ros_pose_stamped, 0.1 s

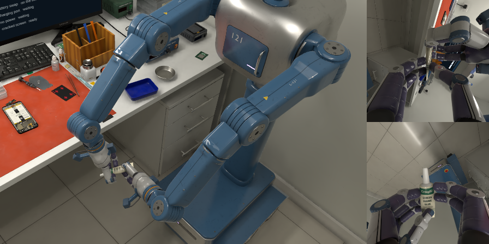R 612 -100 821, -27 19 -94, -58 -82 0, 21, tips 0 -21 129, 12 16 130, -12 18 130. L 584 -71 844, -16 -94 -31, 21 -34 91, 2, tips 0 10 145, 12 -10 147, -12 -8 146. Camera 1042 473 1804, -56 -43 -71, -69 71 12
right_pose: {position: {x: 0.6121, y: -0.0998, z: 0.8210}, orientation: {x: -0.940, y: 0.298, z: 0.160, w: 0.050}}
right_gripper: {position: 0.0209}
right_thumb: {thumb_x: 0.0000, thumb_y: -0.0211, thumb_z: 0.1292}
right_index: {index_x: 0.0115, index_y: 0.0162, index_z: 0.1301}
right_middle: {middle_x: -0.0115, middle_y: 0.0178, middle_z: 0.1303}
left_pose: {position: {x: 0.5837, y: -0.0708, z: 0.8439}, orientation: {x: 0.809, y: 0.042, z: -0.128, w: 0.572}}
left_gripper: {position: 0.0017}
left_thumb: {thumb_x: 0.0000, thumb_y: 0.0099, thumb_z: 0.1448}
left_index: {index_x: 0.0115, index_y: -0.0103, index_z: 0.1467}
left_middle: {middle_x: -0.0115, middle_y: -0.0076, middle_z: 0.1462}

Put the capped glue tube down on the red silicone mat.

right_pose: {position: {x: 0.6125, y: -0.0995, z: 0.8213}, orientation: {x: -0.940, y: 0.299, z: 0.160, w: 0.050}}
right_gripper: {position: 0.0063}
right_thumb: {thumb_x: 0.0000, thumb_y: -0.0168, thumb_z: 0.1270}
right_index: {index_x: 0.0115, index_y: 0.0125, index_z: 0.1285}
right_middle: {middle_x: -0.0115, middle_y: 0.0131, middle_z: 0.1285}
left_pose: {position: {x: 0.5835, y: -0.0710, z: 0.8438}, orientation: {x: 0.809, y: 0.042, z: -0.129, w: 0.572}}
left_gripper: {position: 0.0000}
left_thumb: {thumb_x: 0.0000, thumb_y: 0.0039, thumb_z: 0.1428}
left_index: {index_x: 0.0115, index_y: -0.0022, index_z: 0.1437}
left_middle: {middle_x: -0.0115, middle_y: -0.0016, middle_z: 0.1442}
